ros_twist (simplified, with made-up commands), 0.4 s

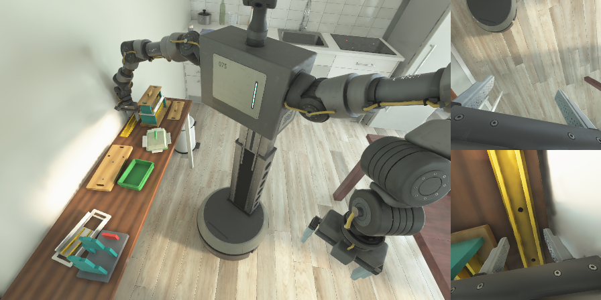R 183 -784 35, 0 0 -100, 54 -84 0, 62. L 377 480 433, 0 0 -100, 0 100 0, 110. Base. Camera 671 379 936, -55 -42 -72, -64 76 5

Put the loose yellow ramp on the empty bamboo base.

right_twist: {linear: {x: 0.000, y: 0.001, z: -0.027}, angular: {x: 0.01, y: 0.00, z: 0.00}}
right_gripper: {position: 0.019}
left_twist: {linear: {x: 0.000, y: 0.000, z: 0.000}, angular: {x: 0.00, y: 0.00, z: 0.00}}
left_gripper: {position: 0.110}
cmd_vel: {linear: {x: 0.000, y: 0.000}, angular: {z: 0.000}}
